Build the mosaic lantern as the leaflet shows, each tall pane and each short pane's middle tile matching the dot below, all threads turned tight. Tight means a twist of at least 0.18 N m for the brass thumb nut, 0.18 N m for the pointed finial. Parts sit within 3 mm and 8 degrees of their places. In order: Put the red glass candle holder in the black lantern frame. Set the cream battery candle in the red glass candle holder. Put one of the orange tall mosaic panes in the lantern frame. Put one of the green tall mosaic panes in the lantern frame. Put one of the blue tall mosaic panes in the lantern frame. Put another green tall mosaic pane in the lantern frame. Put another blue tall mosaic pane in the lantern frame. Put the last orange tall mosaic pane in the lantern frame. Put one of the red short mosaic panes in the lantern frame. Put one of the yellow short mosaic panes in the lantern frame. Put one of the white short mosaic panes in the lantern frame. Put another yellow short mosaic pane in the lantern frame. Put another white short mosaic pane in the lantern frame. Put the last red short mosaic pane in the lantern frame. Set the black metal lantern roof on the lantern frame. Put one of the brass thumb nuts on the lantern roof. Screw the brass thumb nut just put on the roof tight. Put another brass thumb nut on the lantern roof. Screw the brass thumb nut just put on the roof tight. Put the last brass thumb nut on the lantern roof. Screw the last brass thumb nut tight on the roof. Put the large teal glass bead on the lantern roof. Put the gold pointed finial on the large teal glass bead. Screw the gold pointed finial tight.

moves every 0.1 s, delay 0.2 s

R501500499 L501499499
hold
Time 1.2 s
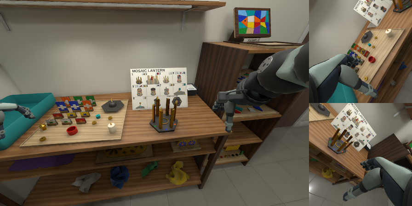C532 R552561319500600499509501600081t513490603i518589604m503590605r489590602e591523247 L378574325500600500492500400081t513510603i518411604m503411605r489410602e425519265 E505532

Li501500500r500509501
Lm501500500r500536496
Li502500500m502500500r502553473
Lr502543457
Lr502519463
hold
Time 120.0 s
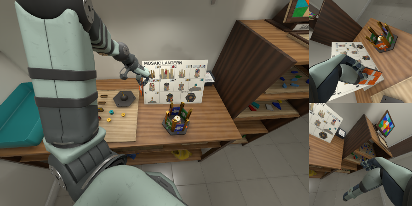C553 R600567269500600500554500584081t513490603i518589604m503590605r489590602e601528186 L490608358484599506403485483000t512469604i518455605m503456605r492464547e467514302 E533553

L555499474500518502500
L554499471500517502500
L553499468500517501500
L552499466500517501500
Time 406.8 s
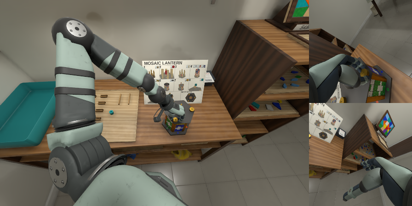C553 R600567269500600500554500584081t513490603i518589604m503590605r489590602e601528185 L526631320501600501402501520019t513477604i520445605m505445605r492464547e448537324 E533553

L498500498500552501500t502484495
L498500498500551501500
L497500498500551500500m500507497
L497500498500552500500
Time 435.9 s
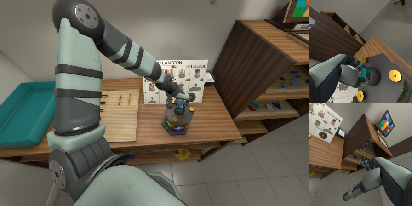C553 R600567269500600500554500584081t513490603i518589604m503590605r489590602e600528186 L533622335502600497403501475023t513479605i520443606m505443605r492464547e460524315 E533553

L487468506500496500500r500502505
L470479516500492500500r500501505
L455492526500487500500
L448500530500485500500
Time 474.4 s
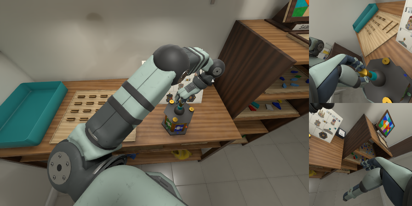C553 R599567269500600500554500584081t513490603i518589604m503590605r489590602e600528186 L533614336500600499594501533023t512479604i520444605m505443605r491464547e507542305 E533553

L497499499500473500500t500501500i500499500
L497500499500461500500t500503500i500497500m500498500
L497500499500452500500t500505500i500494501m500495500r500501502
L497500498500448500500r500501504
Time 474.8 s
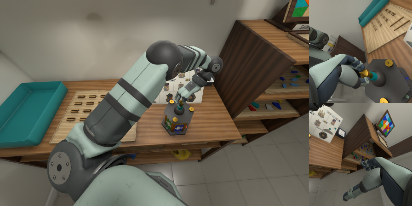C553 R599567269500600500554500584081t513490603i518589604m503590605r489590602e600528186 L533613336500600500580501559026t512481604i519443605m505441606r491464547e499542313 E533553

L498499498500447499500r500501504
L498499498500447499500t500501500r500501505
L499499498500447500500i500499500
L499499498500447500500r501501504
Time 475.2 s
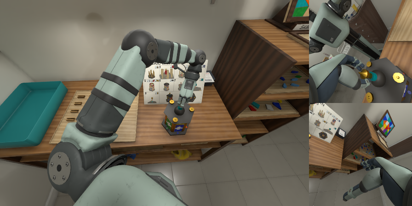C553 R600567269500600500554500584081t513490603i518589604m503590605r489590602e600528185 L532613335500600500513500599035t512485604i520437606m505437606r491465551e482538320 E533553

L500499499500448500500
L500499499500448500500
L500499499500448499500e462486494
L500499499501447499500
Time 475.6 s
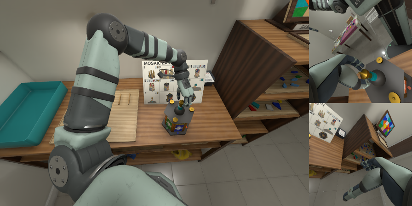C553 R600567269500600500554500584081t513490603i518589604m503590605r489590602e601528185 L533613335500600500437500577036t512485604i520437606m505437606r492466555e465530320 E533553

L500499499501448500500
L500499499500448500500
L501499500500447500500
L501499500501449500500
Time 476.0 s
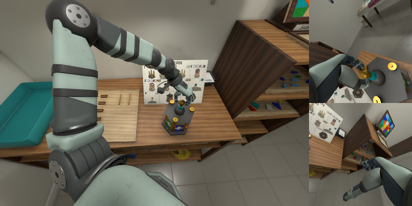C553 R600567269500600500554500584081t513490603i518589604m503590605r489590602e601528186 L533613335500600500400500506036t512485604i520437606m505437606r492466556e455523314 E533553

L501499500501449500500e532483478
L501499500501450500500e539490481
L501499501500449500500
L500500501500448500500
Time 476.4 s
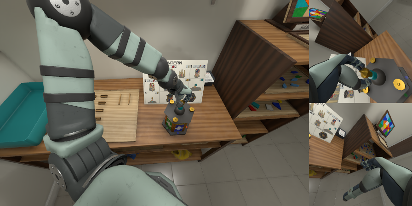C553 R600567269500600500554500584081t513490603i518589604m503590605r489590602e601528186 L533613335500600500425500434036t512485604i520437606m505437606r492466556e467516306 E533553

L500500500500448500500
L500500499500454500500
L499500500500463500500
L499500500500478500500
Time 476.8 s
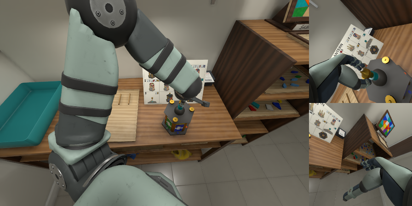C553 R600567269500600500554500584081t513490603i518589604m503590605r489590602e600528186 L533613336500600500492500400036t512485604i520437606m505437606r492466556e488516295 E533553

L498500500500492500500
hold
hold
hold
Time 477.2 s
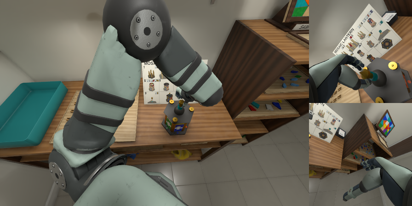C553 R599567269500600500554500584081t513490603i518589604m503590605r489590602e600527186 L533613336500600500520500402036t512485604i520437606m505437606r492466556e493518293 E533553

hold
hold
hold
L499500499t500499500i500502500m500502500
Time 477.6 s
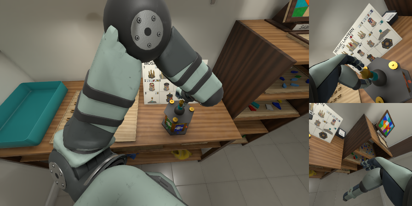C553 R600567269500600500554500584081t513490603i518589604m503590605r489590602e600528186 L533613336499600500520500402036t512485604i520437606m505437606r492466556e493518293 E533553

L499501499t500495500i500505500m500505500
L499501499500501500500t500492500i500506500m500506500
L499501500500502500500t500495500i500506500m500506500
L499501500500502500500t500496500i500506500m500506500
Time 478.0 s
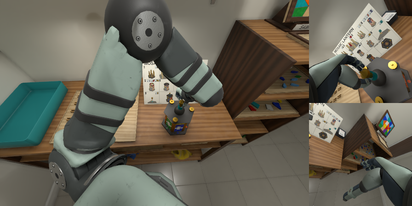C553 R600567269500600500554500584081t513490603i518589604m503590605r489590602e600528186 L534614335499600500519500402028t512481604i520441606m505441606r492466556e493519293 E533553

L498500500500502500500i500502499m500502499
L498500499500503500500t501491498i500504499m500504498r500500498
L498500499500505500500t502484496i499506498m500506497
L499500499500515500500t501483495i499508498m500507497r500500497e488497508
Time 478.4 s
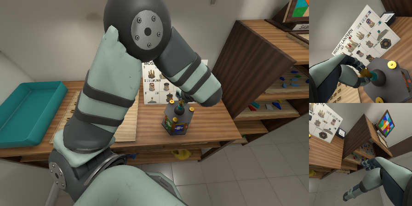C553 R600567269500600500554500584081t513490603i518589604m503590605r489590602e600528186 L534614336499600500516500401023t513479605i520444605m505443605r492466555e493518293 E533553

L499500499500526499500t501483495i499509497m500509497
L498500500500537499500r500500498
L498500499500545500500r500500498
L498500499500549500500r500500498
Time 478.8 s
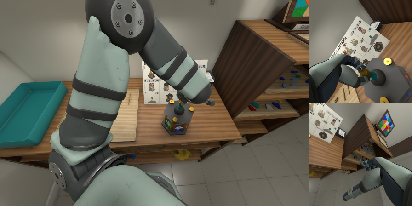C553 R600567269500600500554500584081t513490603i518589604m503590605r489590602e600528186 L534614335500600500478500402021t513478604i520445605m505444605r492466552e483516298 E533553

L498500499499550500500
L498500498500550500500r500500498
L498500498500550499500
L498500498500550500500
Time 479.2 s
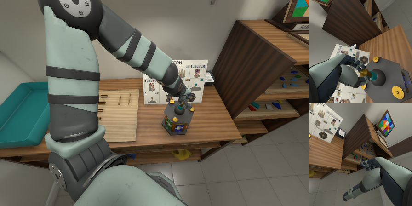C553 R600567269500600500554500584081t513490603i518589604m503590605r489590602e601528186 L534614335500600501417500444021t513478604i520445605m505444605r492466550e461519310 E533553

L498500498500550500500t500484495r500499498
L498500498500550500500
L498500499500550500500
L498500499500550500500
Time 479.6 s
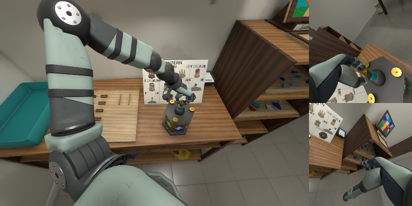C553 R600567269500600500554500584081t513490603i518589604m503590605r489590602e601528185 L533614335500600500401500517021t512478604i520445605m505444605r492465548e454527317 E533553

L498500499500550500500r499499499
L498500499500549500500
L498500499500549500500
L498500499500549500500
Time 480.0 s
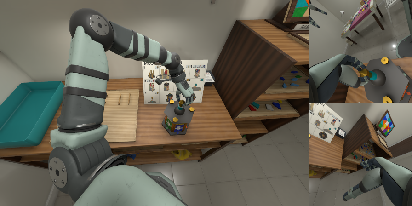C553 R600567269500600500554500584081t513490603i518589604m503590605r489590602e600528185 L533614335501600500441500581021t512478604i520445605m505444605r491464547e467532321 E533553

L498499499500549500500
L498499499500550500500
L498500499500549501500
L498500500500549501500
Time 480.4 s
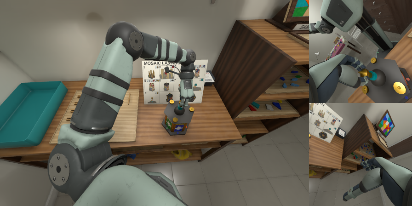C553 R599567269500600500554500584081t513490603i518589604m503590605r489590602e600528185 L533614335501600500513500599021t512478604i520445605m505444605r491464546e484538319 E533553

L498499500500549500500e536506479
L498500500500549500500
L499500500500548500500t502483495i499507498e532505474
L499499500500540500500e525509480
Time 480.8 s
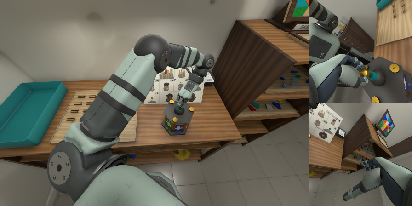C553 R599567269500600500554500584081t513490603i518589604m503590605r489590602e600528185 L533614335500600499578501562021t512478604i520446605m505444605r491464546e501541310 E533553

L499499500500530500500
L498500500500517500500
hold
hold
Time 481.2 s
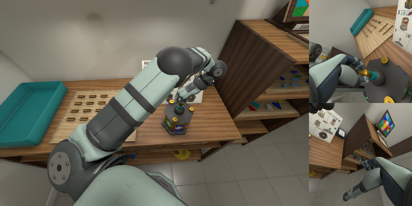C553 R599567269500600500554500584081t513490603i518589604m503590605r489590602e600527186 L533614336499600499598501520021t513478604i520445605m505444605r491464546e510543302 E533553

hold
hold
L498499500t501487497i499506499m500506498
L498498500t500495499i500502499m500502499
L498497500t500501500i500499500m500499500
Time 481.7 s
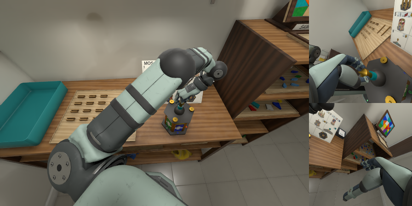C553 R599567269500600500554500584081t513490603i518589604m503590605r489590602e600527186 L533614336499600499598501520021t513478604i520445605m505444605r491464546e510543302 E533553

L498497500500498499500
L498497499500487499500i500499500
L498498499500473500500t500501500i500499500m500499500
L497499499500460500500t500503500i500497500m500497500
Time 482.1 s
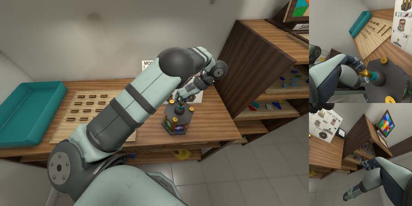C553 R599567269500600500554500584081t513490603i518589604m503590605r489590602e600527186 L533613336500600499597500524024t513480604i520444605m505442606r491464546e507542304 E533553

L497500499500451500500t500506500i500494500m500494500r500501503
L497500499500448500500t500504500r500501504
L498500498500448500500r500500505
L498499498500447500500i499498500r500501505
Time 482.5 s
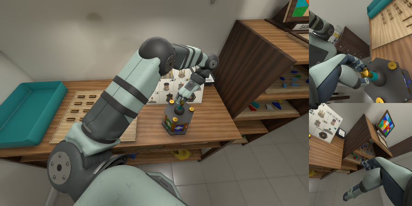C553 R599567269500600500554500584081t513490603i518589604m503590605r489590602e600527185 L533613335500600499563501578033t512484604i521439605m505438606r491465548e494541316 E533553

L498499498500448500500r501501504
L499500498500448500500r501501503
L500500498500447499500
L499499499500448499500r500500501
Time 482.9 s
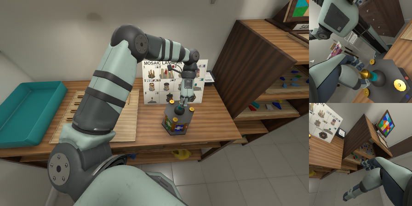C553 R600567269500600500554500584081t513490603i518589604m503590605r489590602e600528185 L533613335500600499486501599036t512485604i520437605m505436606r492466554e476535321 E533553

L499499499500447500500
L500499499501447500500
L500499499501447500500
L500499499500447500500
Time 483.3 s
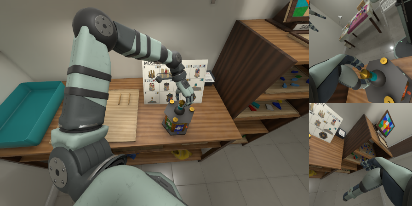C553 R600567269500600500554500584081t513490603i518589604m503590605r489590602e600528185 L533613334500600500418500557036t512485604i520437605m505436606r492466555e460527318 E533553

L501499500500448500500e494485486
L501499500501447500500
L501499500501447500500
L501499500501448500500e537485478
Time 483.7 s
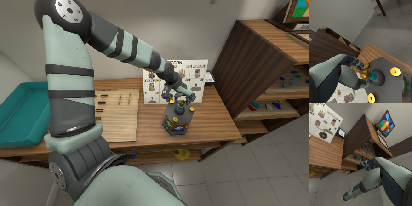C553 R600567269500600500554500584081t513490603i518589604m503590605r489590602e601528186 L533613335500600500402500479036t512485604i520437605m505436606r492466555e457520311 E533553

L501499500500448500500e545491479
L501500500500448500500
L501500500500447500500
L500499500501446500500
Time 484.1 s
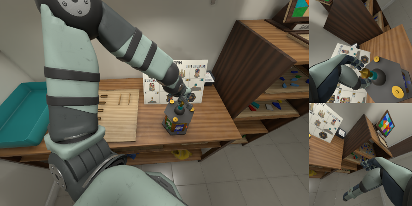C553 R600567269500600500554500584081t513490603i518589604m503590605r489590602e600528186 L533613335499600500446500416036t512485604i520437605m505436606r492466555e476515301 E533553

L500499500501446500500
L499500500500446500500
L498501500500448500500
L498501500500455500500
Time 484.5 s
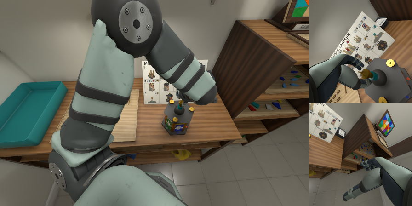C553 R600567269500600500554500584081t513490603i518589604m503590605r489590602e600528186 L534613336499600501525501403036t512485604i520437605m505436606r492466555e497520292 E533553

L499500500500465500500e523525505
L499499500500480500500
L498500499
hold
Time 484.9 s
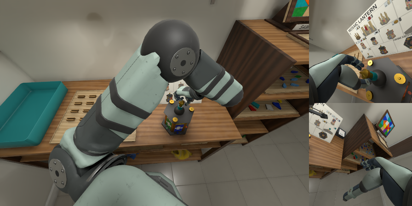C553 R599567269500600500554500584081t513490603i518589604m503590605r489590602e600527186 L533614336499600500576501436036t512485604i520437605m505436606r492466555e506530293 E533553

hold
hold
hold
hold
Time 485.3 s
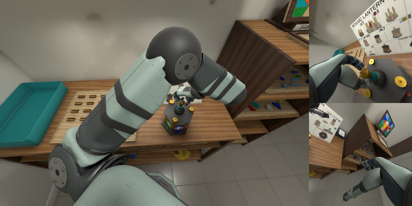C553 R599567269500600500554500584081t513490603i518589604m503590605r489590602e600528186 L533614336499600500578501438036t512485604i520437605m505436606r492466555e507530293 E533553

hold
L498501499t500497500i500503500m500504499
L498502499499501500500t500493500i500506500m500508499
L499502500499502500500t500491500i500509500m500505500
